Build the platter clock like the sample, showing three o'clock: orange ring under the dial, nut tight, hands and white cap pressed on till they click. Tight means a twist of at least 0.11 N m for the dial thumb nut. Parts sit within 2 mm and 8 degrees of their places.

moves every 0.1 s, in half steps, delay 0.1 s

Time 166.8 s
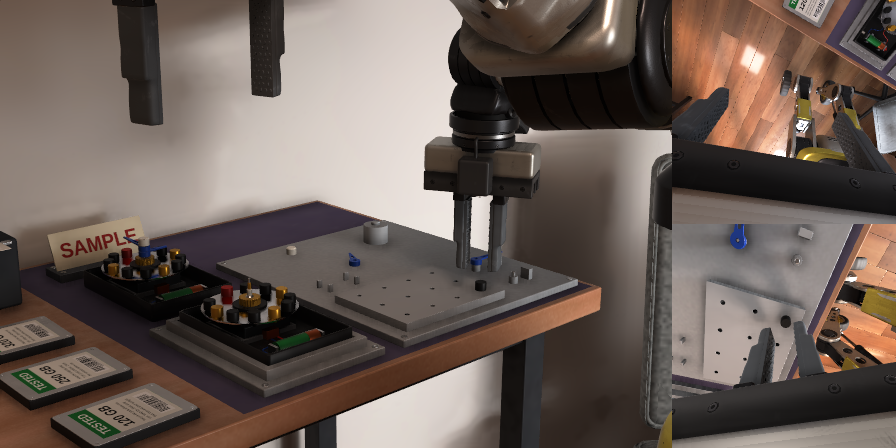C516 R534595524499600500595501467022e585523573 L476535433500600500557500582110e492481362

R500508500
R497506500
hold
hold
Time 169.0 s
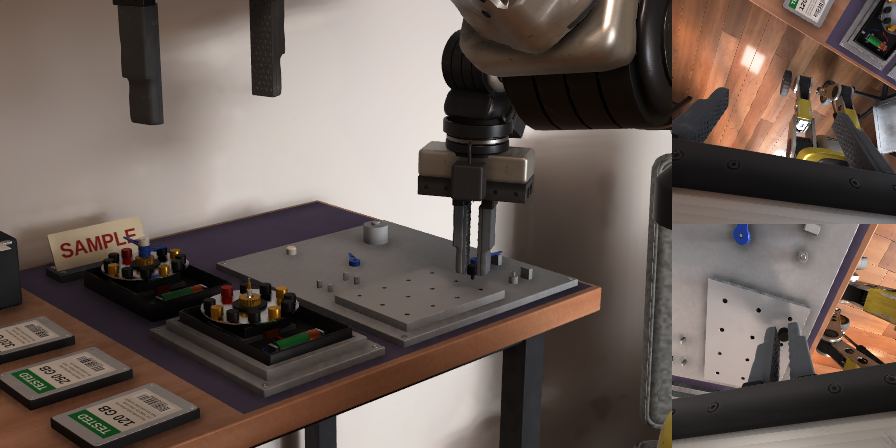C516 R529593523499600500595501467011e578522571 L477535433500600500557500582110e492481362

R407472473
R405480471
R403484471500500500500
R403488471
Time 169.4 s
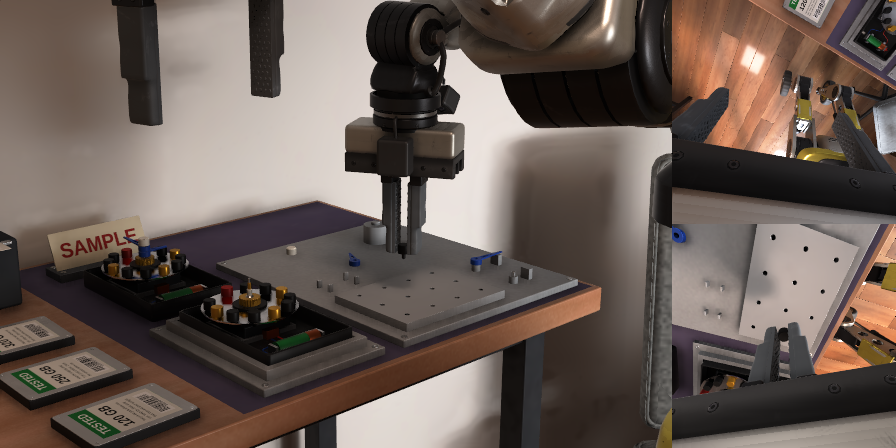C516 R509587517500600500595500467011e560520563 L476535433500600500557500582110e491481362

R403492471
R404494473
R404498473
R405504474
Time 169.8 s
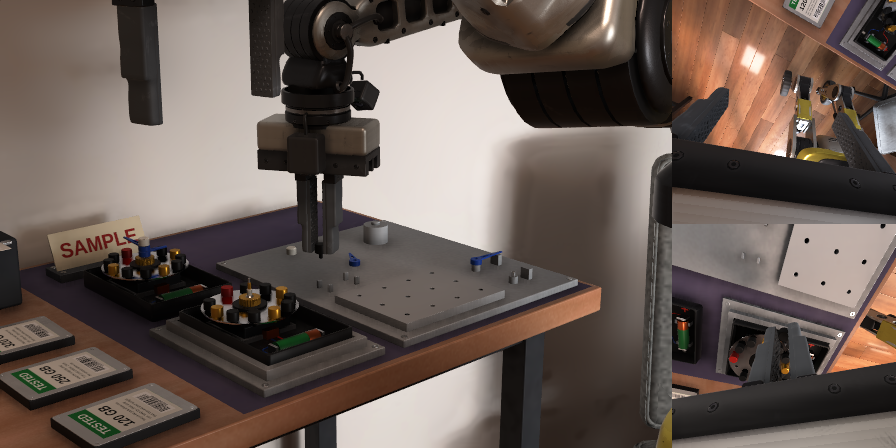C516 R488585511501600500595499467011e544521551 L476535433500600500557500582110e491481362

R412510476
R425514478
R444520485
R464526492
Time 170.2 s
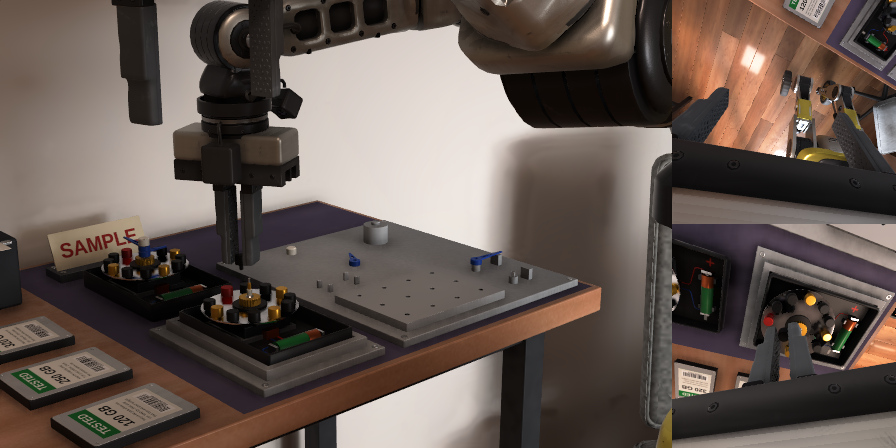C516 R472587506501600500595499467011e535523539 L476535433500600500557500582110e491481362

R480526496
R492520499
R499514501
R501508501
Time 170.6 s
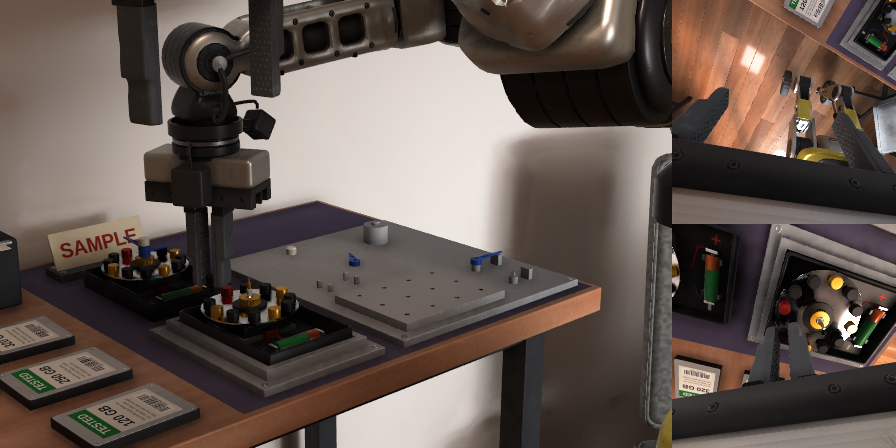C516 R466592505500600500595500467011e532527534 L476535433500600500557500582110e491481362

R500504500500502500500
hold
R500500500
hold
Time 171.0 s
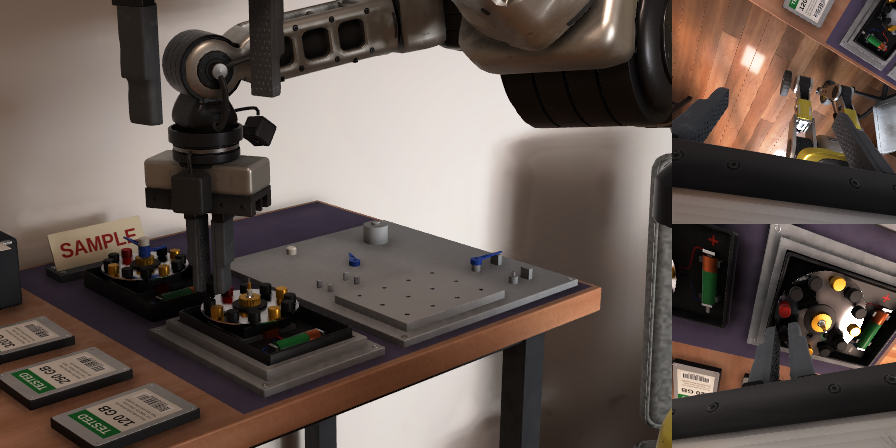C516 R467593505500600500594500467011e532527533 L476535433500600500557500582110e491481362

hold
R500502503
R500506503
R501510501
R500508500
R500504500
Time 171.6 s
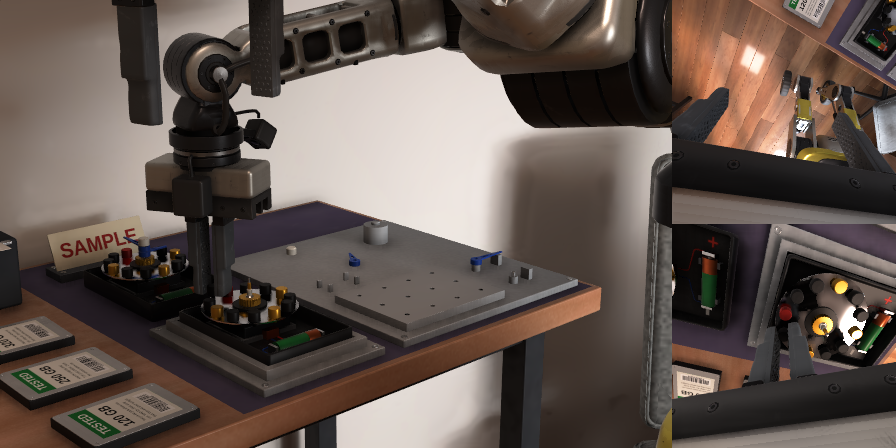C516 R467594505500600500594500467011e532528534 L476535433500600500557500582110e491481362

hold
hold
R500504500
R500506497
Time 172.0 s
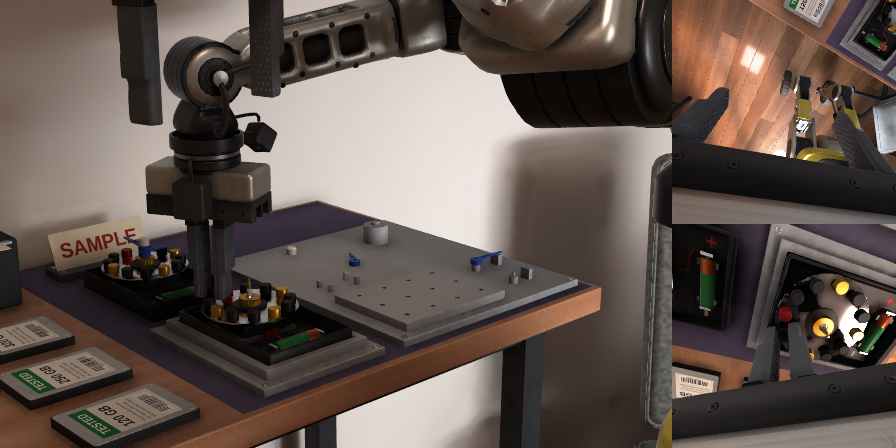C516 R467595505500600500594500467011e532528534 L476535433500600500557500582110e491481362

R500506497
R500502500500500500506
hold
R500500500
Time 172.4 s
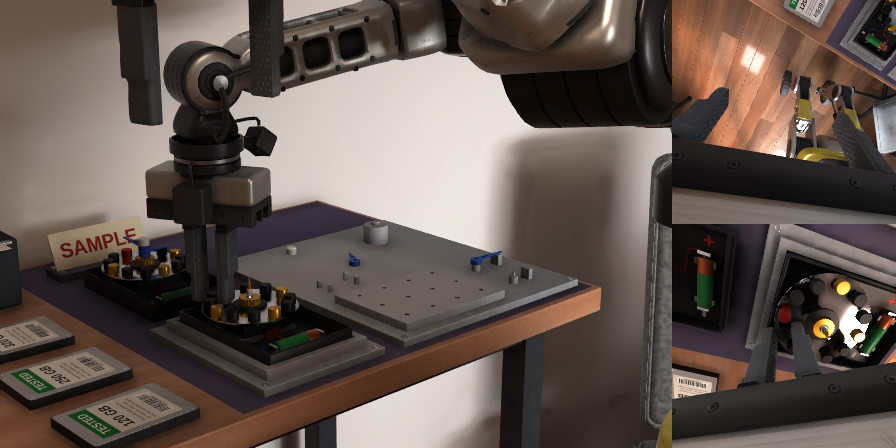C516 R467596505500600500594500467017e532529533 L476535433500600500557500582110e491481362

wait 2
R500492500
R503482503500498500500
R518476524500486500500
R537476548500472500506
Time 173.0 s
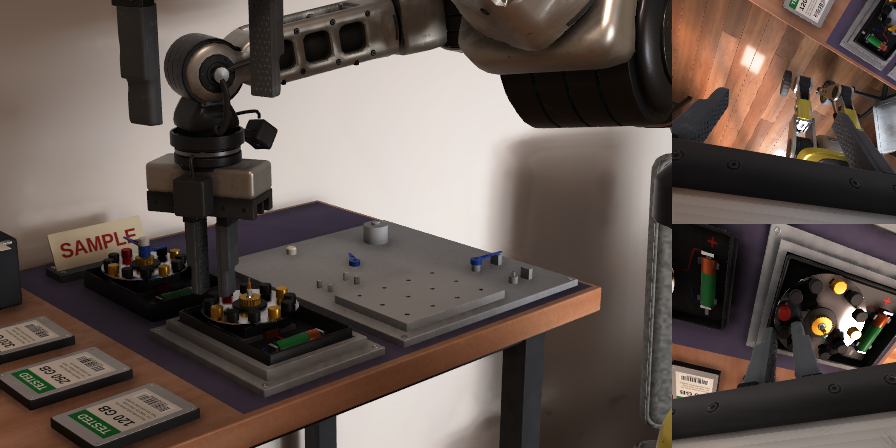C516 R468593507500600500596500471017e533527536 L476535433500600500557500582110e491481362

R548482564500466500500
R554490570500462500500
R555496571500462500500
R556500573500462500500
